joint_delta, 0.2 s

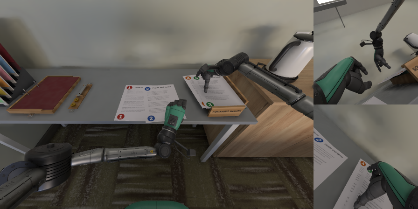R joints 73 47 -60 82 54 -53 23, 688 -245 107, 14 3 -99, 97 18 15, 72, tips 15 -12 123, 15 106 124, 6 44 75, -10 40 67, -21 39 60. L joints 56 19 -92 92 -74 -63 117, 531 -125 93, 86 -40 -31, -28 12 -95, 10, tips 15 -29 125, 15 -65 125, 6 -43 75, -10 -40 66, -21 -39 60. Torso joints 196. Base. Head 0 36. Camera 167 0 483, 69 0 -73, 0 -100 0

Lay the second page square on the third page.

R534399480409500438486501t500499500i500501500m500500500r500500500l500500500 L500500500500500500500501t500500500i500500500m500500500r500500500l500500499 B500500500
